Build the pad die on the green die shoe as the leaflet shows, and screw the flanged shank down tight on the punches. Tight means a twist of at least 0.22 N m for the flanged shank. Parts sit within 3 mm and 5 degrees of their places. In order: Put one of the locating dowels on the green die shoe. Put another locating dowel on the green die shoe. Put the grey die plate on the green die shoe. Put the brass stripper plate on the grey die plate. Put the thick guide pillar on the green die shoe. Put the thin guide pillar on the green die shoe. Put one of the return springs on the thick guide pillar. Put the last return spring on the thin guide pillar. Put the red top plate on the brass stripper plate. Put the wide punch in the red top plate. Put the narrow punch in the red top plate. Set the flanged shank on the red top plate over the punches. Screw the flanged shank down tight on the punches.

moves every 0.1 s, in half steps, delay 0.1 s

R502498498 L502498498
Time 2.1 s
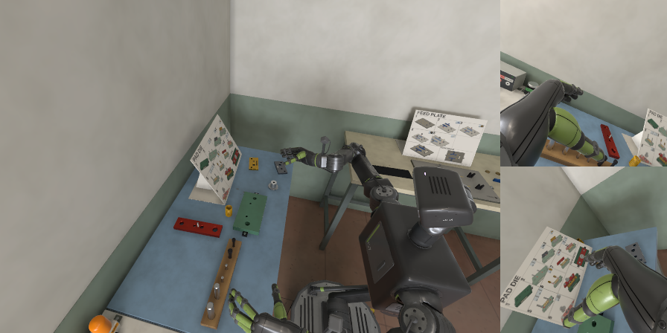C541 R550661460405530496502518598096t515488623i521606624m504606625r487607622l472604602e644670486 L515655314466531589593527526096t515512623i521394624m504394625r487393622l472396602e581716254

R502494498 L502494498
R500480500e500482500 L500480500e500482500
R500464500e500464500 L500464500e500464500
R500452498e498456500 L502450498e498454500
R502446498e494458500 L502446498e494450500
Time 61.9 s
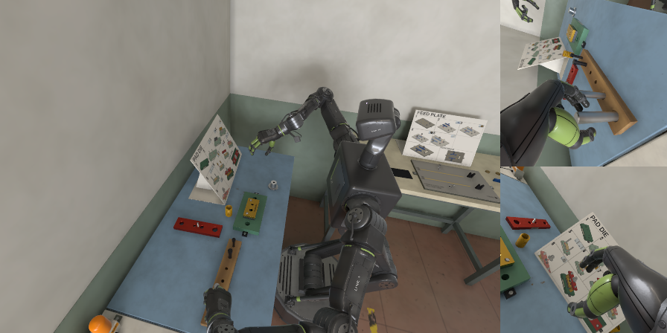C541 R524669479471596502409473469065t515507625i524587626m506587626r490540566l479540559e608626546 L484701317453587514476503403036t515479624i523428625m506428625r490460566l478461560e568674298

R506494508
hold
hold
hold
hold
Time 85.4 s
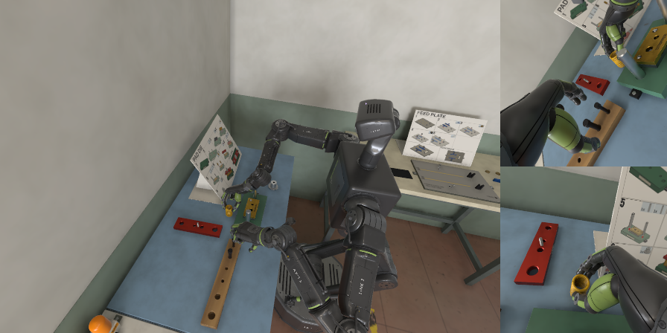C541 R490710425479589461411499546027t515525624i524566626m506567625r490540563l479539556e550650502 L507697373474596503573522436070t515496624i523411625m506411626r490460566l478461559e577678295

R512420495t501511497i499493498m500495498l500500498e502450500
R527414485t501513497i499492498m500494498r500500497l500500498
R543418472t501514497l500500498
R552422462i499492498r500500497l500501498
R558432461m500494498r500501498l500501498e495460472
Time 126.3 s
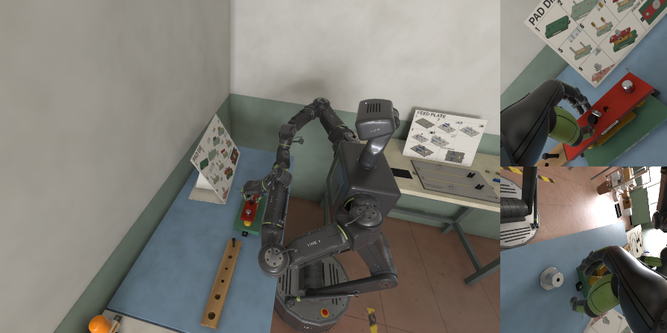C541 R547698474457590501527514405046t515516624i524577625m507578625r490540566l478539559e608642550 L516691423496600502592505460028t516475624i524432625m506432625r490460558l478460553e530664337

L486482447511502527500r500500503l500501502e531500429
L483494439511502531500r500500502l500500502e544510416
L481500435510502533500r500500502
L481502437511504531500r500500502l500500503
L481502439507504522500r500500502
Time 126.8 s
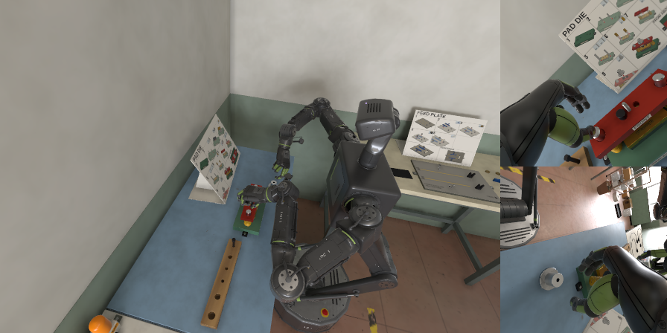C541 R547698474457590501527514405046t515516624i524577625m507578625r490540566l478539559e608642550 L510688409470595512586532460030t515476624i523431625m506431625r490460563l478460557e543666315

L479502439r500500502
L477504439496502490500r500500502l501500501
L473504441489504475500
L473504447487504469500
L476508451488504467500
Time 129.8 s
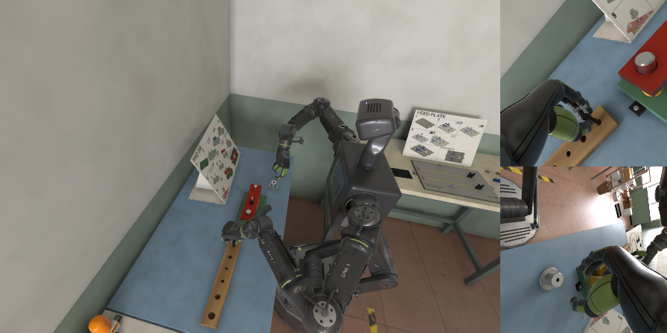C541 R547698474457590501527514405046t515516624i524577625m507578625r490540566l478539559e608641550 L498708381498600502588503453007t515465624i524443626m506444625r490460563l479461558e557662301

L502488500r500500497l501500498
L502478500t500491498l500500498
L502470498r500500497l500500498
L504466500l500500498
L504454504t501490497m500504498r500499497l500499498
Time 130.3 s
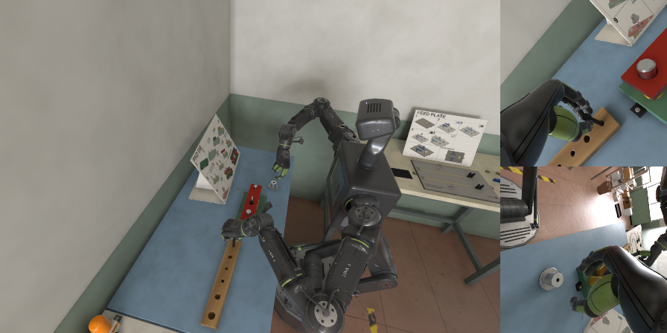C541 R547698474457590501527514405046t515516624i524577625m507578625r490540566l478539559e608641550 L499703381497600502588503453007t515466624i524444626m506444625r490460560l479461554e557660301

L507442514l500499498
L518436541500498500500i498506498m500505498l500499498
L527432565t501490497r499499498
L530434580500496500500l500499499e437474557
L534436584t501488497i499507498r500499499l500499499e435472567
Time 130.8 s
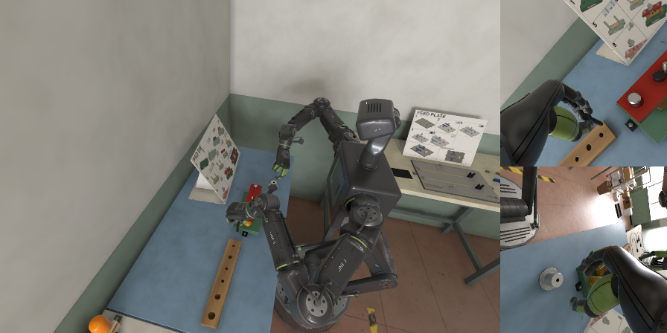C541 R547698474457590501527514405046t515516624i524577625m507578625r490540566l478539559e608641550 L503686394497600502589503455007t515465624i524444626m506444625r490459557l478459552e546656310

L536436584500498500500r500498499e436470577
L536438584500496500500
L536440586500496500500t501489496i498507497
L536448586500496500500
L534464588500496500500
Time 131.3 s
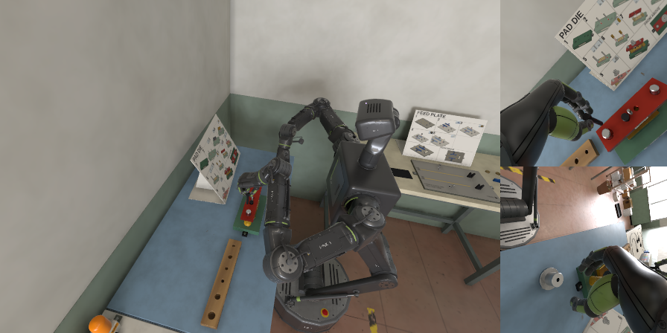C541 R547698474457590501527514405046t515516624i524577625m507578625r490540566l478539559e608642550 L512670418497600501591503458006t515465624i524444626m506444625r490457556l478458551e530646333

L534488584500496500500
L525526559
L514558533500498500500e491526528
L507566512502498500500e498528510
L504556502e500528500
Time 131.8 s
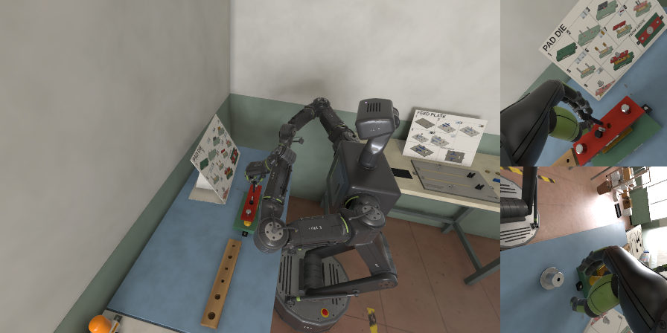C541 R547698474457590501527514405046t515516624i524577625m507578625r490540566l478539559e608641550 L518679432497600501592503460006t515465624i524444625m506444625r490457556l478458551e526648348

L502532498
hold
hold
L502498498
L502500496
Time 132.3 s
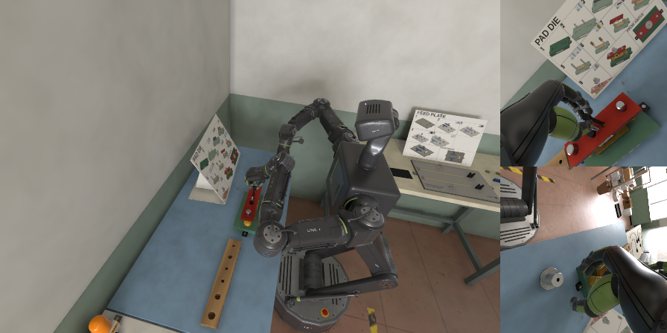C541 R547698474457590501526514405046t515516624i524577625m507578625r490540566l478539559e609642550 L518683432497600502592503460006t515465624i524444625m506444625r490457556l478458551e526650348

L502504494500498504500
L502510494502498506500
L502514496
L502516498
L500510498
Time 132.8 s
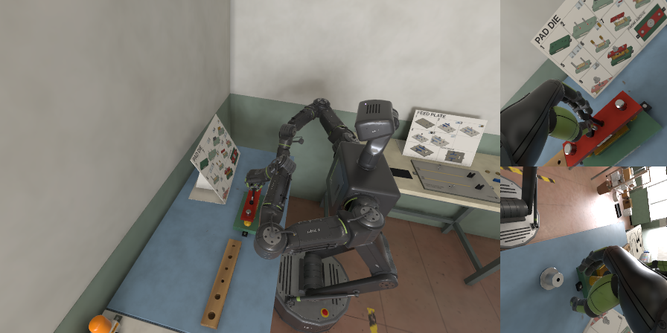C541 R547698474457590501527514405046t515516624i524577625m507578625r490540566l478539559e608642550 L518686432495600502592506461006t515465624i524444625m506444625r490457556l478458551e526653347

hold
hold
hold
L502520496
L502542496
L502550498
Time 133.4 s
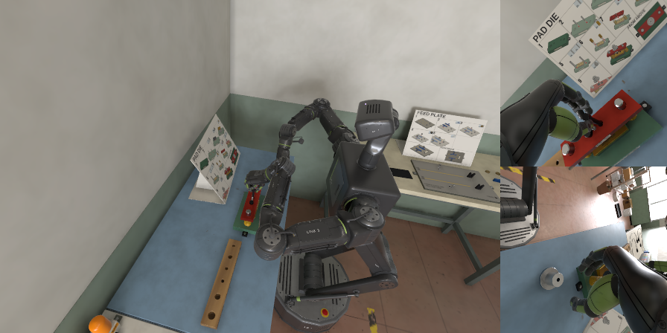C541 R547698474457590501527514405046t515516624i524577625m507578625r490540566l478539559e608642550 L518690432495600502592506461006t515465624i524444625m506444625r490457556l478458551e526656346

L502546498
L502528498
hold
hold
R500506498500500490500 L500496498t501491497i499505498m500504498
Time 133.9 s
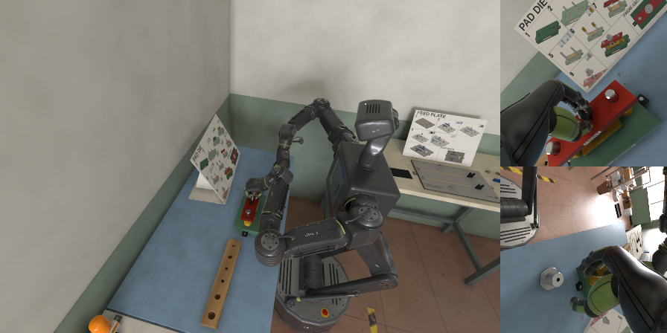C541 R547698474457590501527514405046t515516624i524577625m507578625r490540566l478539559e608642550 L518698432495600502592506461006t515465624i524444625m506444625r490457556l478458551e527660346

R498516498501500480500 Lt500497499i499502499m500501499
R496526498499500472500 L500496498t500501500i500499500m500499500
R496532498500500468500 L502492498t500503500i500497500m500497500
R496534498500500466500 L502472496t500505500i500495500m500495500
R498532498500500466500 L500452492500502502500t500508500i500490500m500490500r500502504l501502502
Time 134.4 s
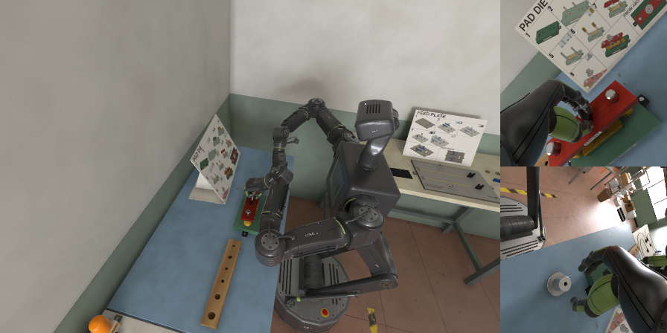C541 R547705474479598501529507405046t515516624i524577625m507578625r490540566l478539559e597643547 L518697432495600502592506461011t515468624i524442625m506442625r490457556l478458551e527659346

R498526498499500470500 L493444474502504508500t500505500i500492500m500492500r500501504l501502506
R498520498499500478500 L484446453503506516500t500502500i500495500m500495500r500502507l500501504e515466443
R500510496501500488500 L473450431505508524500m500499500l500501503e528476411
Re492496498 L466456416505512528500r500500504l500500502e543490394
L466462410505512528500i500501500r500500502e560502385
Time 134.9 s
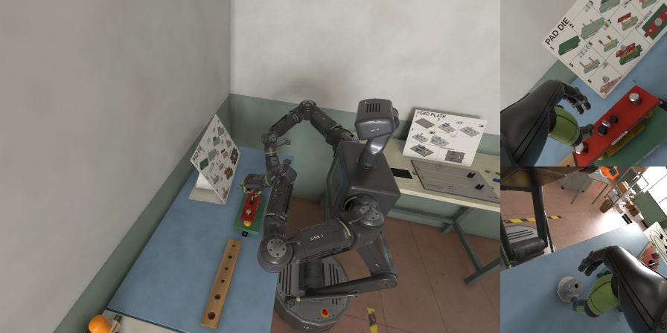C541 R546711474500600500530500405046t515516624i524577625m507578625r490540566l478539559e590644544 L513684423483598505589517457025t515473624i524433625m506433625r490460562l478460556e530652334

L468460408507512530500r500500502l500500502e575500387
L474468407505512530500r500500502l500500502e592500386
L481464405503512528500r500500502
L489466403497510516500
R502500500 L495470404490508506500l501500501
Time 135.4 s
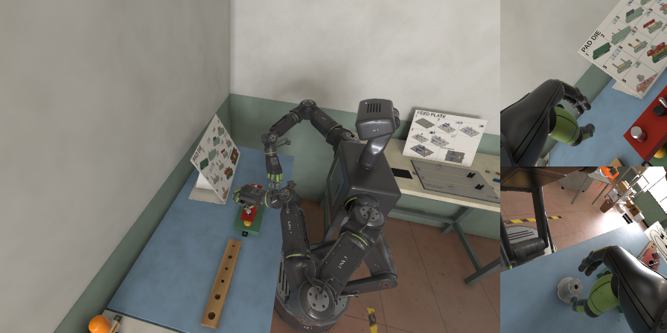C541 R547711474500600500530500405046t515516624i524577625m507578625r490540566l478539559e589643544 L504673395457589512574543448024t515473624i524434625m506433625r490459566l478461559e558651299

L503468404484506501500
L509470404484506499500
L513472404484506499500
L514476411484504499500
L514480427488504499500
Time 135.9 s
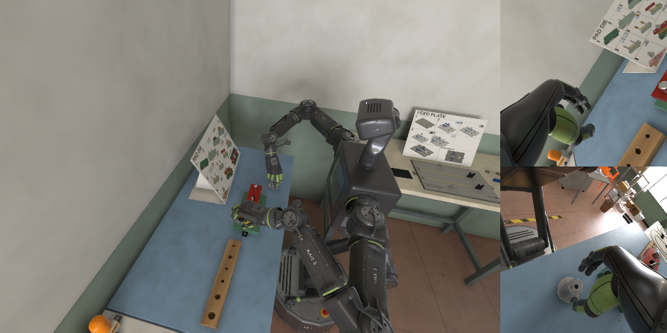C541 R547711474500600500530500405046t515516624i524577625m507578625r490540566l478539559e589643544 L505666369456590503570536438024t515473624i524434625m506433625r490459566l479461560e582648288

L509484446492504500500
L505490472494502500500
hold
hold
hold
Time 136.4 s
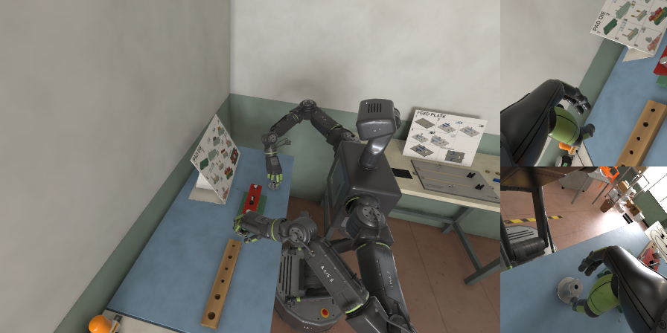C541 R547711474500600500530501405046t515516624i524577625m507578625r490540566l478539559e589643544 L506663359456590498569532435024t515473624i524434625m506433625r490459566l479461560e589647286

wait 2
R502498502 L504498502
hold
L502498502
R502498502
hold
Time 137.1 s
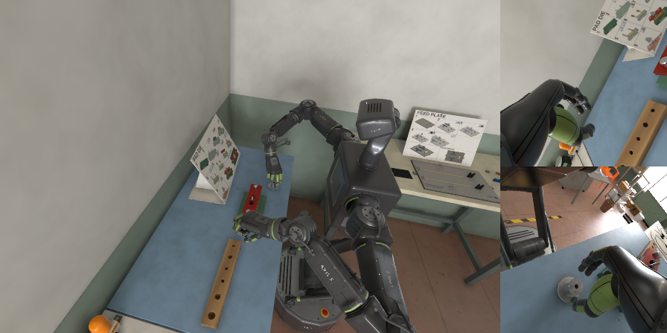C541 R547711474500600500530501405046t515516624i524577625m507578625r490540566l478539559e589643544 L506663359456590498569532435024t515473624i524434625m506433625r490459566l479461560e588647286

hold
R500512500t500503500i499498500m500499500
R498526498t501508500i499496500m499497500r500500498l501500499
R498532498t500503500i500498500m500499500r499500500l501500500
R500528500t500499500
R502516500i500501500r500500501
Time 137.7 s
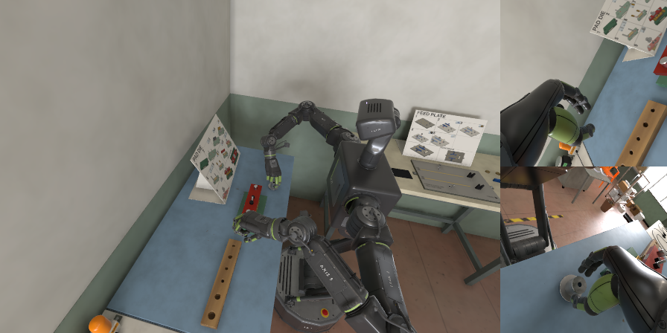C541 R546717474500600500530500405039t515521624i524574625m506576625r490540565l479539559e588646543 L506663359456590498569532435024t515473624i524434625m506433625r490459566l479461560e588647286

Ri500501500
hold
hold
Rt500505500i500495500m500496500
hold
Ri500495500m500496500
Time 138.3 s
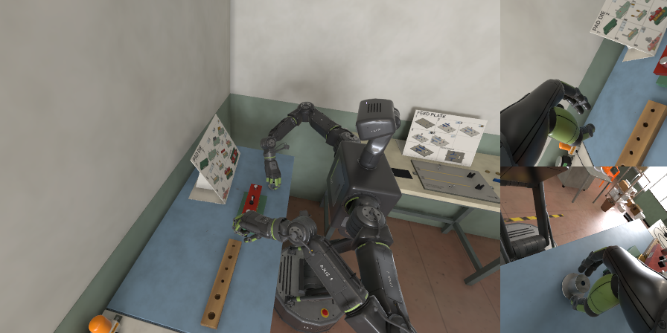C541 R546718473500600500530501405039t515520624i524573625m507575625r490540566l479539559e588646543 L506663359456590498569532435024t515473624i524434625m506433625r490459566l479461560e588647286

Rt500504500i500495500m500496500
Rt500503500i500495500m500496500
Rt500504500i500495500m500496500
Rt500499500i500495500m500496501
Ri500499500m500496501
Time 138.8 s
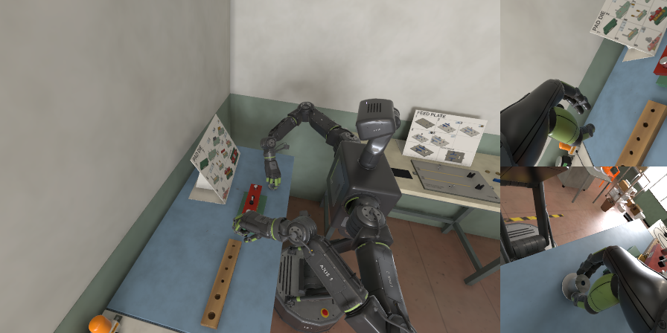C541 R546718474500600500530501405029t515524624i524567626m507569625r490540566l479539559e588646543 L506663359456590498569532435024t515473624i524434625m506433625r490459566l479461560e588647286

Rm500495500
Rm500494500
Rt500502500i500498500m500499500
Rt501512498i499493499m499495498r500500499l500500499
Rt502522495i498489497m499491496r500500497l500500497
Rt502522494i498489496m499490495
R502494500r500500497
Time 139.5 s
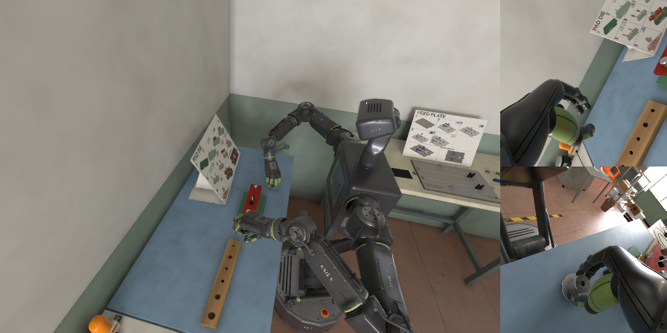C541 R546718474500600500530501405024t515525624i524564626m506563625r490540564l479539558e588646543 L506663359456590498569532435024t515473624i524434625m506433625r490459566l479461560e588647286

R500476498t502522494i499488497m500489496r500500497l501501498
R500452490t502523493i499487496m500489496l501501498
R497438470500492502500t502526492i498485496m500487495r500500497l501501498
R494432448500482500500t502529490i497485495m499486494r500500497l500500498
R489432427500476500500t503530489i497484494l500500498e438466459
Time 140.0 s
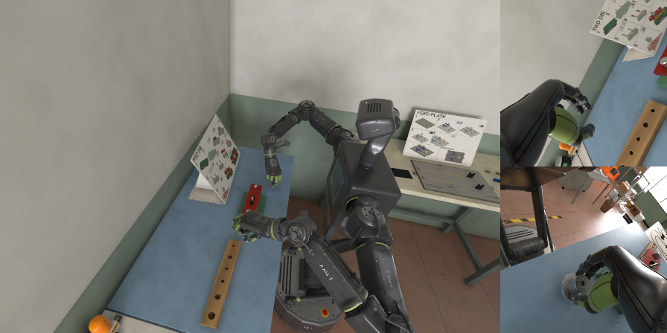C541 R545708469499600500534501406023t515525624i524564626m506563625r490540560l479540554e584642541 L506663359456590498569532435024t515473624i524434625m506433625r490459566l479461560e588647286

R486436419500476500500r500501498l500500498e428466447
R478440421500476500500r500501498l500501498e427466436
R470442422500474500500e429474433
R457446428500474500500e430480423 L504498502
R447450433498476500500r499501499l500501499e434482417
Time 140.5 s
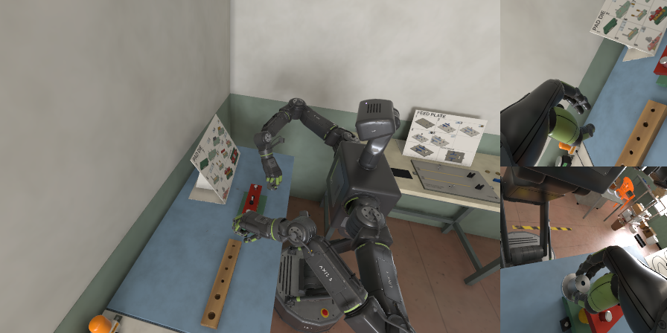C541 R539692448500600501555501417023t515526624i525564626m505563625r491541557l479541552e564634523 L506664359456590498569532435024t515473624i524434625m506433625r490459566l479461560e588648286

R437454439498478500500e440484411
R433456443500478502500
R434462447500478502500r500502499
R442472453500478502500
R461500470
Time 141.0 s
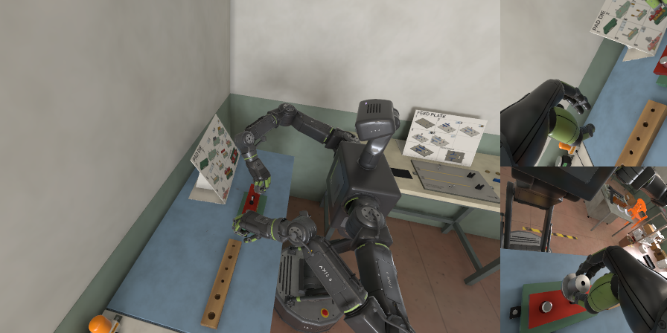C541 R521681431500600500572500431023t514526624i525564626m505563625r490542556l478542551e550632498 L506664359456590498569532435024t515473624i524434625m506433625r490459566l479461560e588648286

R481524485500496500500
R494524498
hold
hold
R504496502500500502500
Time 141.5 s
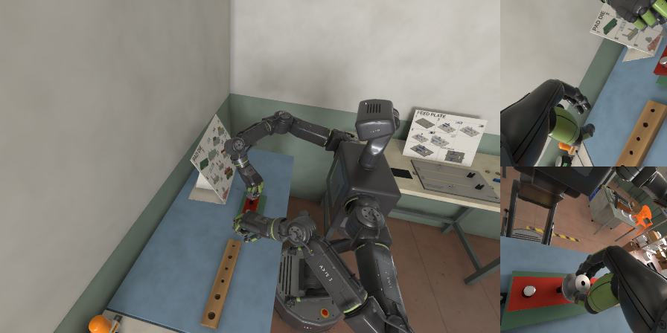C541 R516685428500600500575500434023t514526624i525564626m505563625r490543555l478542551e548635494 L506663359456590498569532435024t515473624i524434625m506433625r490459566l479461560e588648286

hold
hold
hold
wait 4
R502502500i497483494e498498494
R502508498498500498500e498502494
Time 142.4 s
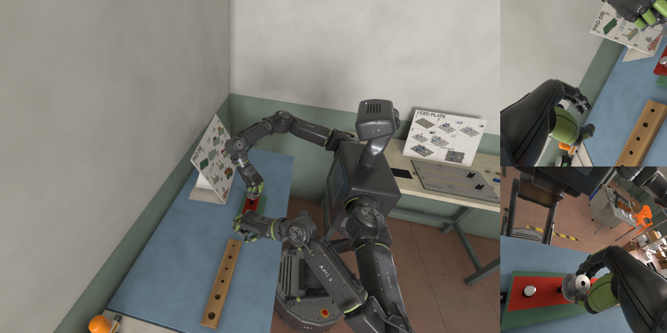C541 R516685428500600500575500434023t514526624i525564626m505563625r490543555l478542551e548635494 L506664359456590498569532435024t515473624i524434625m506433625r490459566l479461560e588648286

R502506498
R502502500
R502506502
R502510502
R502506502
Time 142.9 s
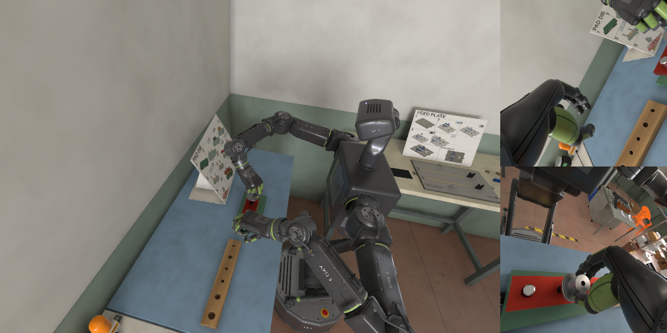C541 R516688427501600499575499434023t514526624i525564626m505563625r490543555l478542551e547637493 L506664359456590498569532435024t515473624i524434625m506433625r490459566l479461560e588647286

hold
hold
R504502502
R504506502
hold
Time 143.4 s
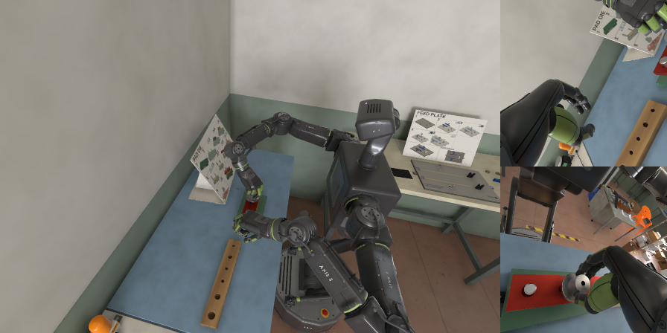C541 R516689427501600499575499434023t514526624i525564626m505563625r490543555l478542551e547637493 L506664359456590498569532435024t515473624i524434625m506433625r490459566l479461560e588647286

R502500502i496482493
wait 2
R502500502500544500500e512508543
R502500502502590500500
R502500504500606500500
R502500504500604500500e543460570
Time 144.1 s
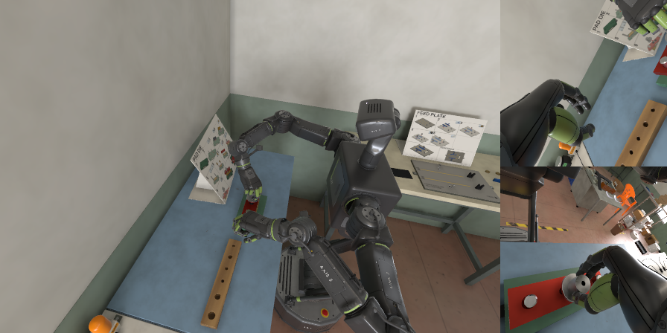C541 R516690427500600500550500413023t514526624i524564625m505563625r490543555l478542551e550638502 L506664359456590498569532435024t515473624i524434625m506433625r490459566l479461560e588647286

R502500502500598500500e542436546
R502500502500592500500
R502500504498582500500e534404494
R502500504498572500500
R502500502500566500500
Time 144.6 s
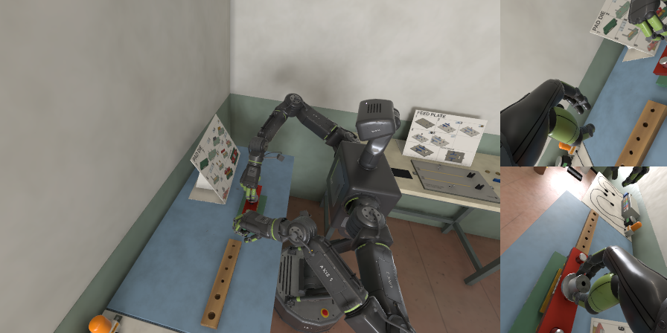C541 R516690427501600499458500409023t513526624i524564625m505563625r490543555l478542551e563614509 L506663359456590498569532435024t515473624i524434625m506433625r490459566l479461560e588647286

R502498502500558500500
R502498502500544500500e533406399
R502498502500532498500e531430403
R502498504500526498500e528446407
R502498504502524500500e528458413
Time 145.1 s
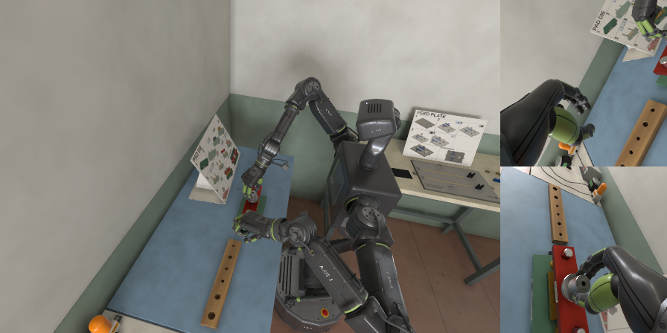C541 R516690427501600499424500435023t513525624i524563625m505563625r490543555l478542551e571590485 L506664359456590498569532435024t515473624i524434625m506433625r490459566l479461560e588647286

R502498504502524500500e519474437
R504498504500526500500
R502498504500526500500
R502498504500530500500
R502498502500552500500e481520517
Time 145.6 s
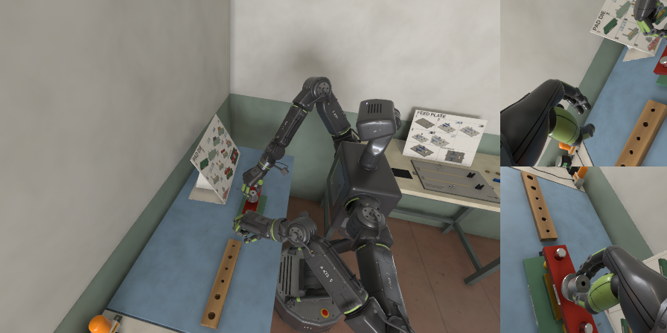C541 R516690427501600500412500452023t514525624i524563625m505563625r490543555l478542551e573587479 L506664359456590498569532435024t515473624i524434625m506433625r490459566l479461560e588647286

R502500502500576500500e467532518
R502500502500592500500e456542504
R502498502502600498500e447554487
R504498502502604498500e439568479
R504500502500604498500e435582475
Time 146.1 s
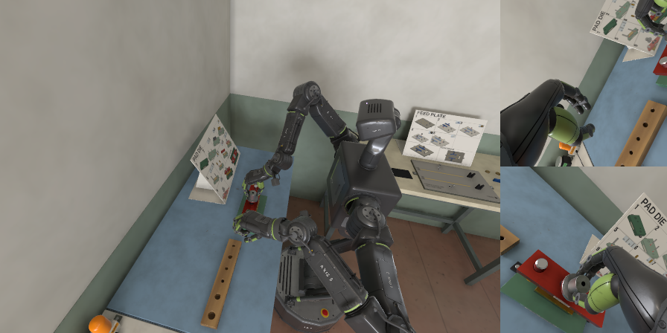C541 R516690428500600499405501531023t514525624i524563625m505563625r490543555l478542551e561600480 L506664359456590498569532435024t515473624i524434625m506433625r490459566l479461560e588648286

R504500502500604500500e435594473
R504498502502606498500e439606469
R504498500500606498500e447616469
R506500500500604498500t506530489m501487494e462604466
R506500502500578498500
